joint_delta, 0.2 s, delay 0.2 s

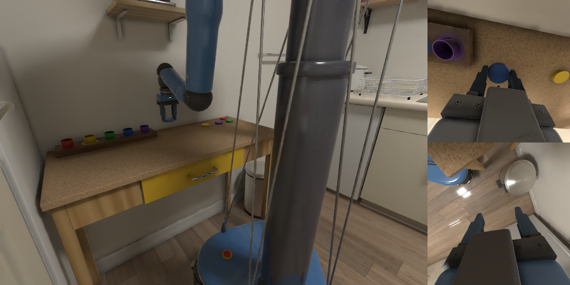R joints 22 -7 117 2 -104 -111, 382 -330 820, 10 0 -99, 99 -1 10, 70. L joints 14 5 107 0 -107 3, 464 311 838, 8 2 -100, 30 -95 1, 47. Torso joints 672. Base. Camera -542 400 1078, 89 -29 -36, -31 -95 -2

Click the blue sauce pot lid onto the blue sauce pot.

L612530481506489391494
